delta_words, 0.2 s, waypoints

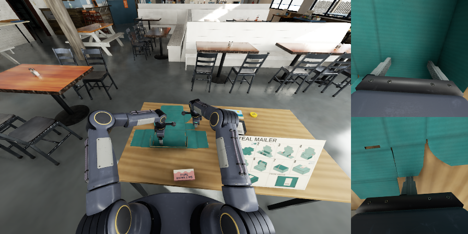R 163 725 602, 14 99 0, 3 -1 100, 0. L -98 730 497, 0 100 0, -3 0 -100, 100. Base. Head 0 46. Camera 745, 0 72 69, 100 0 0

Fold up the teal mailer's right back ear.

R left 9 up 10 near 1 tipleft 1 L down 10 near 1 tipaway 0 B500500500 E500500
